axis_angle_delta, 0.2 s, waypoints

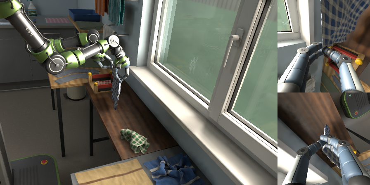R 640 -101 242, -1 0 -100, -87 50 1, 0, tips 0 -2 144, 12 -1 144, -12 8 147. L 635 89 252, 73 -1 -68, -68 0 -73, 0, tips 0 4 144, 12 -3 146, -12 -4 146. Base. Camera 183 -1211 822, 41 77 -48, 90 -42 10

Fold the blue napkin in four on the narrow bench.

right position: 0.9 -0.4 -5.0; rotation: -0.03 -0.34 -0.94 0.6; gripper: 0.0; thumb: 0.0 2.8 -2.0; index: 0.0 -2.0 -1.2; middle: 0.0 -2.7 -1.5
left position: -0.9 0.4 -5.0; rotation: 0.08 1.00 0.00 4.6; gripper: 0.0; thumb: 0.0 -2.9 -2.0; index: 0.0 2.4 -1.5; middle: 0.0 2.5 -1.4
base: 0.0 0.0 0.0
